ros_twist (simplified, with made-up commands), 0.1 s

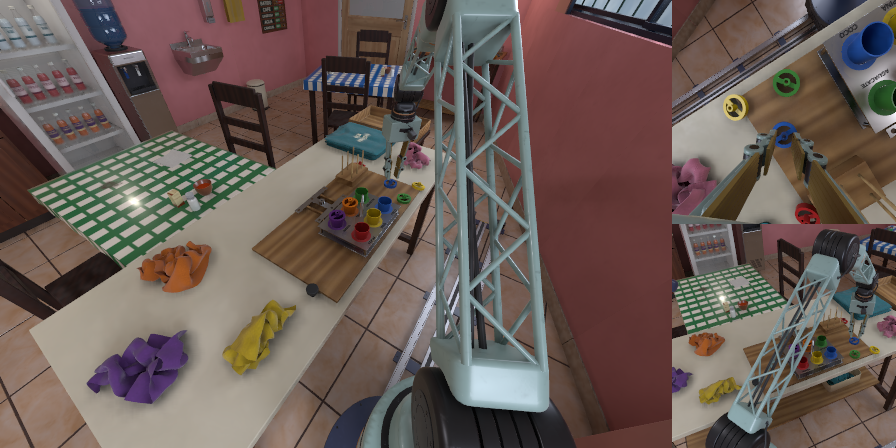R 846 -405 76, 0 1 -100, 11 99 1, 30. Base. Head -22 44. Camera 56 179 700, 66 -27 -70, -38 -93 0

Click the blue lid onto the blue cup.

twist: {linear: {x: 0.000, y: 0.000, z: 0.000}, angular: {x: 0.00, y: 0.00, z: 0.00}}
gripper: {position: 0.030}
cmd_vel: {linear: {x: 0.000, y: 0.000}, angular: {z: 0.00}}
head: {pan: 0.00, tilt: 0.00}
